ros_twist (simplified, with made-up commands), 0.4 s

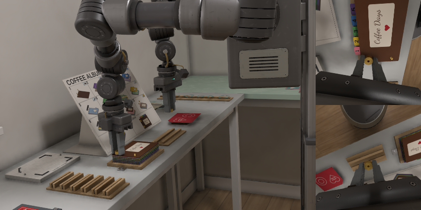R 376 -198 123, 0 0 -100, 37 93 0, 21. L 501 39 50, 0 1 -100, -88 48 0, 21. Base. Camera 42 1255 499, 24 -94 -24, -97 -23 -8

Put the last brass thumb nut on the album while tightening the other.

right_twist: {linear: {x: 0.000, y: 0.000, z: 0.000}, angular: {x: 0.00, y: 0.00, z: 0.00}}
right_gripper: {position: 0.018}
left_twist: {linear: {x: 0.002, y: 0.001, z: 0.000}, angular: {x: 0.00, y: 0.01, z: -1.59}}
left_gripper: {position: 0.032}
cmd_vel: {linear: {x: 0.000, y: 0.000}, angular: {z: 0.000}}
